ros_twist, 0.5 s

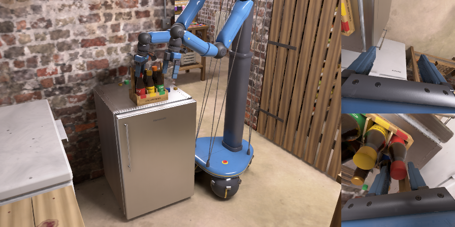R 673 -51 1047, 12 -16 -98, 82 58 0, 43. L 621 215 1110, 23 0 -97, 0 100 0, 94. Base. Camera 1426 1537 1626, -47 -77 -44, -85 53 -1

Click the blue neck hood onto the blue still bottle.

right_twist: {linear: {x: -0.013, y: -0.006, z: 0.069}, angular: {x: 0.01, y: -0.02, z: -0.03}}
right_gripper: {position: 0.043}
left_twist: {linear: {x: 0.000, y: 0.000, z: 0.000}, angular: {x: 0.00, y: 0.00, z: 0.00}}
left_gripper: {position: 0.094}
cmd_vel: {linear: {x: 0.000, y: 0.000}, angular: {z: 0.000}}
